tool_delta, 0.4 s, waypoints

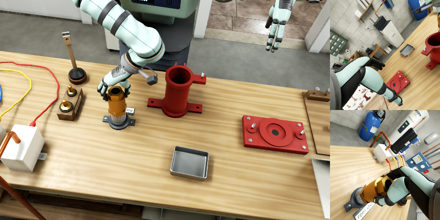R -104 665 527, 0 100 0, -98 0 -20, 44, tips 12 11 105, 18 68 105, 3 67 105. L 328 493 628, 0 100 0, 15 0 99, 81, tips 13 10 103, 18 -89 104, 3 -89 105. Base. Camera 803, 5 81 59, 100 -7 0

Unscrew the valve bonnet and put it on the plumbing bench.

R500500499501500411485t502526494i499482497m501491498 L500500500500500500500 B500500500
